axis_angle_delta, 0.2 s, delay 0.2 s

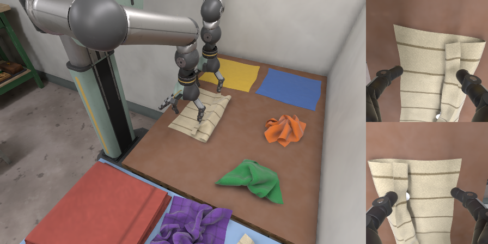R 450 -103 870, 0 -1 -100, -100 0 0, 78, tips 0 -53 145, 23 102 129, 0 43 147, -23 103 129. L 450 103 869, 1 1 -100, 100 0 1, 78, tips 0 53 145, 23 -100 131, 0 -43 146, -23 -101 130. Base. Camera 726 -655 1429, -34 63 -70, 89 45 -2

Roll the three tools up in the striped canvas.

right position: 1.7 -1.0 -0.2; gripper: 4.9; thumb: 0.0 1.3 0.0; index: 0.0 0.0 0.0; middle: 0.0 -1.8 0.0; ring: 0.0 0.0 0.0
left position: 1.6 1.0 -0.2; gripper: 5.0; thumb: 0.0 -1.3 0.0; index: 0.0 -0.3 -0.3; middle: 0.0 1.7 0.0; ring: 0.0 -0.1 -0.1
base: 0.0 0.0 0.0
